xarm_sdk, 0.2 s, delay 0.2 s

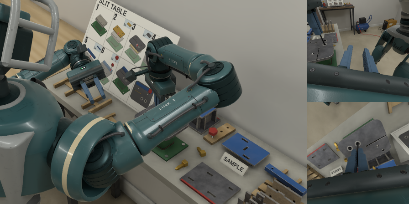R 466 -135 159, 0 0 -100, 56 83 0, 4. L 410 54 166, -54 -81 -23, -78 58 -23, 26. Base. Camera -498 -694 1070, 67 40 -62, 52 -86 0
right.set_servo_cartesian([466.0, -135.0, 159.4, 179.7, 0.0, 145.8])
right.set_gripper_position(33)
left.set_servo_cartesian([409.7, 54.4, 165.6, -134.6, -71.1, -170.5])
left.set_gripper_position(204)
base.move(0.0, 0.0, 0.0)

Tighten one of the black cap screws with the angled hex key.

right.set_servo_cartesian([465.9, -135.1, 157.4, 179.8, -0.1, 90.1])
right.set_gripper_position(1)
left.set_servo_cartesian([410.2, 54.5, 165.6, -134.6, -71.2, -170.4])
base.move(-0.1, 0.1, 0.0)
